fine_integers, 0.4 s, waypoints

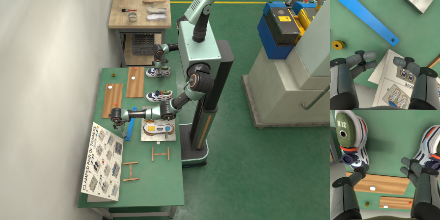R 251 -293 993, 0 0 -100, -9 100 0, 72, tips 0 -45 145, 12 44 147, -12 44 147. L 546 199 940, 0 0 -100, -40 92 0, 32, tips 0 25 129, 12 -24 131, -12 -24 131. Base. Camera 349 925 2323, -7 -54 -84, -99 11 2
25070,-29278,99255,1464,-31376,-40,7190,0,-4530,14545,1152,4377,14686,-1152,4361,14667,54621,19873,94045,6414,-30740,-36,3209,0,2513,12915,1152,-2413,13093,-1151,-2398,13096,0,0,0

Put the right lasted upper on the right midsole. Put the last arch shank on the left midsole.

25028,-29367,99235,1464,-31387,-30,7228,0,-4605,14514,1151,4414,14687,-1152,4398,14668,54567,19802,94069,6419,-30760,-25,3198,0,2519,12913,1152,-2337,13017,-1151,-2316,13016,4788,-3518,-1865
